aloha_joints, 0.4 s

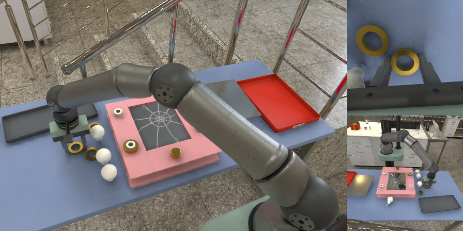R joints -33 62 15 62 -16 58 50, 556 432 874, 0 -1 -100, 3 100 -1, 47. Torso joints 560. Base. Camera -72 414 1626, 62 -34 -71, -41 -91 8
[-0.571, 1.083, 0.258, 1.075, -0.274, 1.019, 0.866, 0.43, 0.560, 0.000, 0.000, 0.000]

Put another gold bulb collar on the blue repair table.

[-0.571, 1.086, 0.258, 1.073, -0.274, 1.019, 0.866, 0.54, 0.560, 0.000, 0.000, 0.000]
